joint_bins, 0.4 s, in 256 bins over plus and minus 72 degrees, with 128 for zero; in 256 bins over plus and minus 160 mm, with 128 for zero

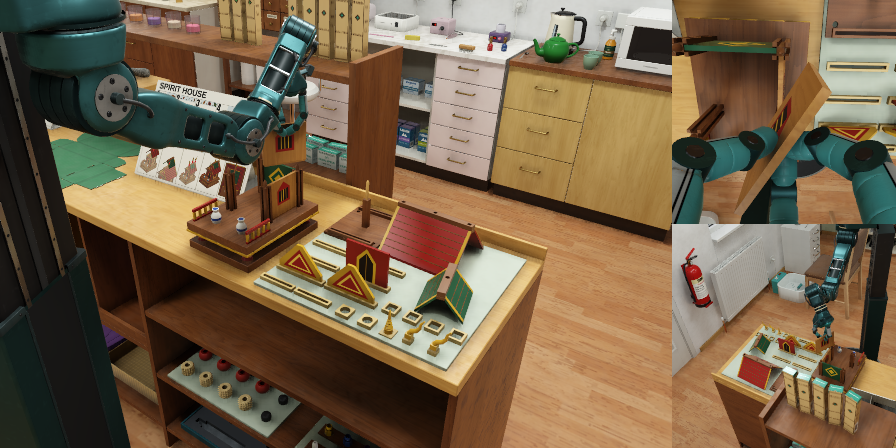R joints -72 55 76 35 -102 141, 193 555 1148, -3 2 -100, 61 -79 -4, 3, tips 0 -14 152, 7 4 150, -6 4 151. Torso joints 759. Base. Camera 549 -675 1627, -16 85 -50, 98 19 2

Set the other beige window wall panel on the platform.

117 140 108 136 127 112 0 128 129 128 128 128 128 127 128 129 128 128 128 128
